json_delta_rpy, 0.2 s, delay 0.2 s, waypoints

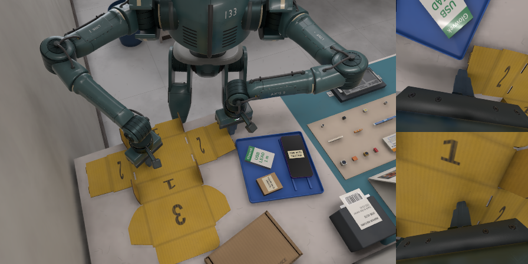R 470 -200 15, 1 -1 -100, 76 -65 1, 0. L 357 80 37, 0 1 -100, 34 -94 -1, 0. Base. Camera 864 -18 865, -52 -2 -86, -2 100 -1

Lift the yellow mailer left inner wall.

{"right": {"position": {"x": 0.6, "y": -0.1, "z": -16.8}, "rotation": {"roll": 0.1, "pitch": 0.3, "yaw": -0.2}}, "left": {"position": {"x": 20.8, "y": -49.7, "z": 20.0}, "rotation": {"roll": -0.7, "pitch": -0.4, "yaw": 0.1}}, "base": {"forward": 0.3, "left": 0.4, "turn_left": 0.0}}
